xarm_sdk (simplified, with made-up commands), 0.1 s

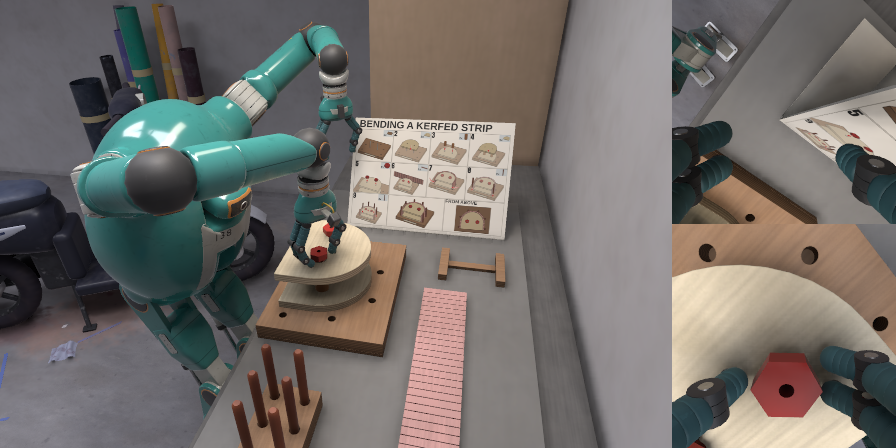R 417 -67 161, 0 0 -100, -51 -86 0, 43, tips 0 -30 145, 12 29 146, -12 30 146. L 300 291 226, 0 1 -100, 69 72 0, 62, tips 0 40 146, 12 -39 147, -12 -39 147. Base. Camera 815 -774 739, -38 76 -53, 91 42 -6
right.set_servo_cartesian([416.5, -66.7, 160.5, -179.8, 0.0, -30.7])
right.set_gripper_position(289)
right.move_thumb(0.0, -30.5, 145.1)
right.move_index(11.5, 29.4, 146.3)
right.move_middle(-11.5, 29.6, 146.4)
left.set_servo_cartesian([299.5, 291.1, 225.8, 179.8, -0.3, 136.1])
left.set_gripper_position(418)
left.move_thumb(0.0, 40.2, 145.7)
left.move_index(11.5, -38.7, 146.7)
left.move_middle(-11.5, -39.1, 146.9)
base.move(0.0, 0.0, 0.0)

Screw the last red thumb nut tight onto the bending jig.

right.set_servo_cartesian([415.6, -66.2, 160.7, -179.8, 0.0, -3.7])
right.set_gripper_position(291)
right.move_thumb(0.0, -30.7, 145.2)
right.move_index(11.5, 29.5, 146.2)
right.move_middle(-11.5, 29.2, 146.3)
left.set_servo_cartesian([299.6, 291.2, 225.5, 179.8, -0.4, 136.1])
left.set_gripper_position(417)
left.move_thumb(0.0, 39.9, 145.7)
left.move_index(11.5, -39.1, 146.7)
left.move_middle(-11.5, -38.8, 146.9)
base.move(0.1, 0.0, 0.0)
